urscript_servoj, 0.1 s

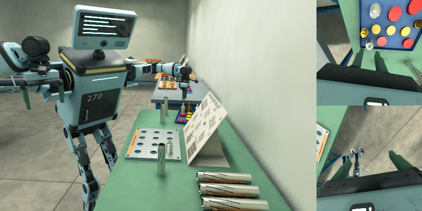R joints 141 80 -84 121 -68 114 -133, 346 -392 317, 1 1 -100, -1 -100 -1, 110. L joints 112 109 -88 106 91 -90 17, 277 624 138, -1 0 -100, 35 -94 0, 32. Torso joints 429. Base. Camera 1167 -651 542, -64 71 -29, 73 68 2
servoj([2.4575, 1.3898, -1.4589, 2.1087, -1.1789, 1.9925, -2.3189]) # right
rq_move(0) # right
servoj([1.9635, 1.9104, -1.5405, 1.8464, 1.5853, -1.5783, 0.2905]) # left
rq_move(180) # left
set_torso([0.429])
set_base([0.000, 0.000, 0.0000])

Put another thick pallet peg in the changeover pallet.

servoj([1.9551, 1.9160, -1.5549, 1.8353, 1.5774, -1.5591, 0.2735]) # left
